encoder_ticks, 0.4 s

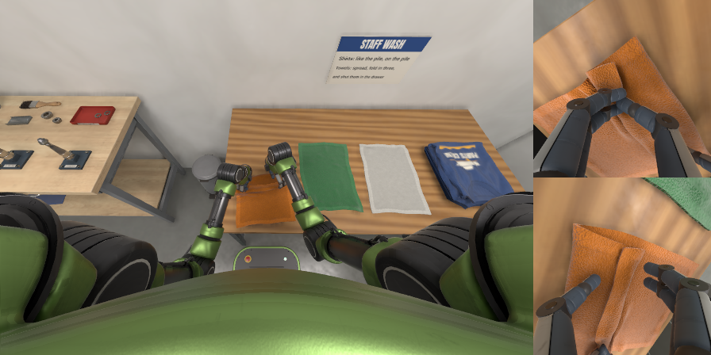R joints -23 10 93 4 -82 170, 485 -54 860, -28 -17 -95, -79 -51 33, 59, tips 0 -39 145, 12 38 146, -12 37 146. L joints -15 -6 109 10 -68 163, 455 107 854, -6 4 -100, 86 -51 -8, 0, tips 0 1 140, 12 -3 143, -12 -3 144. Torso joints 678. Base. Head 0 63. Camera 96 0 1663, 45 0 -89, 0 -100 0
1791,2157,3108,2091,1115,3982,59,0,-39,145,12,38,146,-12,37,146,1879,1976,3291,2160,1269,3905,0,0,1,140,12,-3,143,-12,-3,144,678,0,0,2048,2047,2765

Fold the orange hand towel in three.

1790,2156,3123,2088,1105,3983,57,0,-38,145,12,37,147,-12,36,147,1880,1979,3303,2159,1255,3907,0,0,9,144,12,-9,145,-12,-9,146,678,0,0,2048,2047,2765
